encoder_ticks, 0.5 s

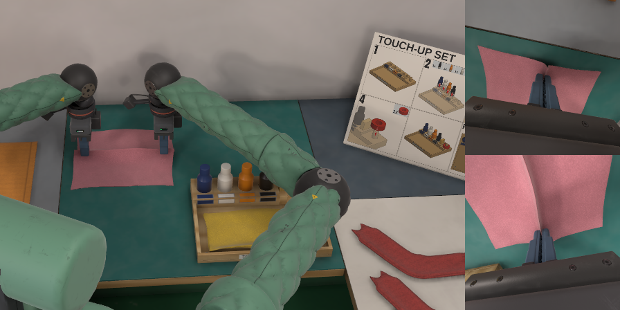R joints 78 37 -78 80 -101 93 134, 924 -235 850, 0 0 -100, 100 -3 0, 2. L joints 86 16 -90 71 -94 87 -37, 929 -37 850, 0 1 -100, 100 -4 0, 2. Torso joints 582. Base. Camera -585 -182 2127, 75 -11 -65, -11 -99 5
2939,2470,1163,2962,904,3107,3572,2,3024,2225,1025,2851,976,3042,1626,2,582,0,0,2048

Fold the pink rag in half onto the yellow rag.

3001,2469,1191,2967,941,3180,3579,4,3084,2227,1057,2854,1020,3106,1626,4,582,0,0,2048
